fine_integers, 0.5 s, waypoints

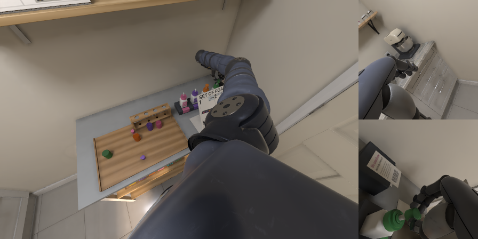R 286 -796 178, -34 0 -94, -58 -79 21, 13, tips 15 31 124, 24 59 125, 6 59 125, -10 43 56, -22 42 51. L 429 420 391, 32 11 -94, -88 -32 -34, 96, tips 15 12 123, 21 -106 124, 4 -106 125, -13 -107 122, -28 -104 102. Base. Head -54 55. Camera 92 -58 708, 34 -46 -82, -81 -59 0
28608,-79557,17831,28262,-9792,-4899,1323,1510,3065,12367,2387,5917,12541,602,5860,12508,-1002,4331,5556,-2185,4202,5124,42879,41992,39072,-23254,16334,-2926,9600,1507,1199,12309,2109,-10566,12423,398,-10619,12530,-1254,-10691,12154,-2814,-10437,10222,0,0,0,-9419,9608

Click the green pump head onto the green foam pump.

28914,-79624,17893,28274,-9778,-4906,21,1695,4501,11909,2192,5098,12237,624,5083,12148,-1015,4362,5533,-2122,4128,5191,42901,41955,39083,-23252,16335,-2921,9600,1506,1197,12309,2111,-10564,12424,397,-10617,12530,-1256,-10692,12153,-2815,-10436,10223,3,-4,4,-9408,9606
